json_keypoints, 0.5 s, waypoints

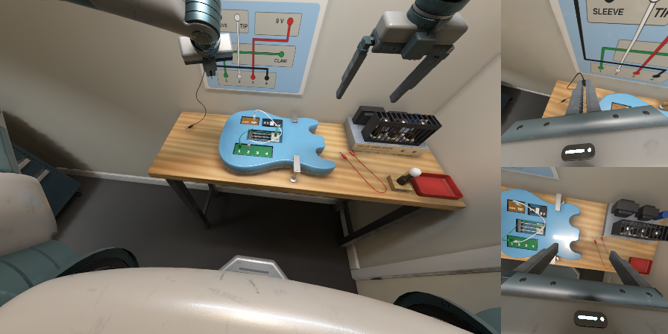R 576 -245 282, 21 0 -98, 0 -100 0, 128. L 709 220 251, 66 25 -71, 35 -94 -1, 8. Base. Camera 128 9 534, 57 7 -82, 12 -99 0
{"right": {"points": [551.5, -244.7, 399.5, 576.4, -170.6, 282.2, 576.5, -318.6, 282.1]}, "left": {"points": [630.5, 190.0, 336.9, 714.1, 207.0, 251.3, 704.3, 233.0, 251.5]}, "base": [0.0, 0.0, 0.000]}

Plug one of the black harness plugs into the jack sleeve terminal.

{"right": {"points": [551.3, -245.2, 399.6, 576.2, -170.9, 282.4, 576.4, -318.9, 282.1]}, "left": {"points": [637.4, 93.1, 239.3, 720.3, 112.8, 154.2, 713.3, 131.9, 154.1]}}
